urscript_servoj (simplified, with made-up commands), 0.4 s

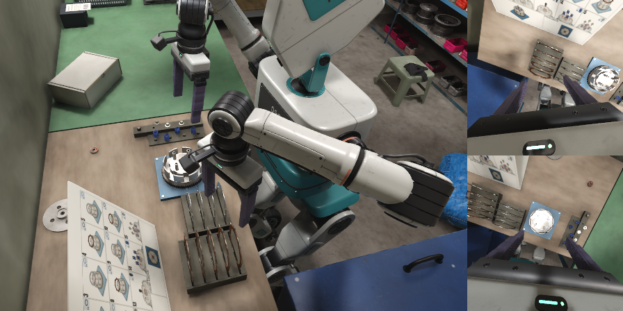R joints 149 31 -108 102 -45 92 -118, 363 -114 264, 13 1 -99, 7 -100 0, 111. L joints 150 40 -121 100 -46 95 -109, 385 207 238, 0 0 -100, 36 -93 0, 96. Torso joints 278. Base. Camera 565 572 855, -31 -59 -74, -91 41 5
right: servoj([2.5976, 0.5331, -1.8791, 1.7818, -0.7906, 1.6082, -2.0641])
right: rq_move(33)
left: servoj([2.6261, 0.6903, -2.1162, 1.7512, -0.7964, 1.6665, -1.9027])
left: rq_move(63)
set_torso([0.278])
set_base([0.000, 0.000, 0.0000])

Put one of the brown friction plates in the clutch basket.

right: servoj([2.6263, 0.5141, -1.8719, 2.0021, -1.0970, 1.2979, -2.0043])
right: rq_move(159)
left: servoj([2.5560, 0.8315, -2.1241, 1.9718, -0.9167, 1.5655, -1.1220])
left: rq_move(159)
set_base([0.000, 0.000, -0.0001])
